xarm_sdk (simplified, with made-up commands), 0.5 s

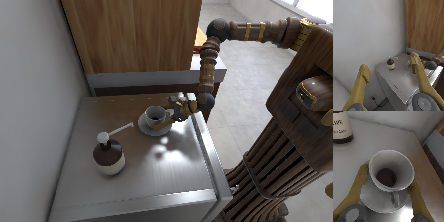R 603 -158 895, 82 -17 -54, -20 -98 0, 92. L 419 246 1267, 80 -59 -12, -58 -81 8, 100. Camera 666 335 1453, -14 -68 -72, -99 14 5
right.set_servo_cartesian([602.9, -158.0, 895.4, -180.0, -57.2, -11.6])
right.set_gripper_position(785)
left.set_servo_cartesian([418.6, 246.1, 1267.3, 145.6, -81.9, -1.6])
left.set_gripper_position(850)

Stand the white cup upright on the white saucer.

right.set_servo_cartesian([593.1, -156.8, 905.6, -180.0, -57.3, -11.6])
right.set_gripper_position(848)
left.set_servo_cartesian([418.8, 246.1, 1267.3, 146.3, -81.9, -2.4])
